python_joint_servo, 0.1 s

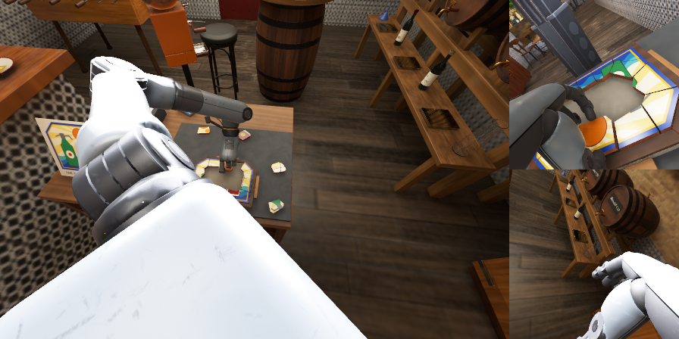R joints 71 78 -31 97 -101 92 -147, 560 -232 1346, 0 0 -100, 100 0 0, 96, tips 17 -13 122, 29 106 123, 6 107 125, -18 107 121. L joints 18 84 -53 95 112 -79 -127, 312 455 857, -6 6 -100, 67 74 0, 25, tips 17 -18 108, 27 -75 109, 6 -44 63, -14 -42 56. Torso joints 772. Base. Head 47 57. Camera 97 51 1513, 37 39 -84, 73 -68 0
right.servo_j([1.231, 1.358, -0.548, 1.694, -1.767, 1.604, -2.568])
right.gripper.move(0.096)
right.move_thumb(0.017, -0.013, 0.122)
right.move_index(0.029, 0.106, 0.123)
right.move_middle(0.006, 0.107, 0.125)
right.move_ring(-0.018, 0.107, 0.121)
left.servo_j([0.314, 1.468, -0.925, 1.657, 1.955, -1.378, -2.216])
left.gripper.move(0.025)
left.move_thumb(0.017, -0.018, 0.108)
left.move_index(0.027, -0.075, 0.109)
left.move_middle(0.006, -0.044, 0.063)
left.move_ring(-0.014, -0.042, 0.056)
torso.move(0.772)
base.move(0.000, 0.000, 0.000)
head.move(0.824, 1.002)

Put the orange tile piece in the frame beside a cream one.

left.servo_j([0.313, 1.457, -0.927, 1.643, 1.949, -1.377, -2.223])
left.gripper.move(0.011)
left.move_thumb(0.018, -0.025, 0.106)
left.move_index(0.027, -0.068, 0.107)
left.move_ring(-0.013, -0.042, 0.056)
head.move(0.823, 1.002)
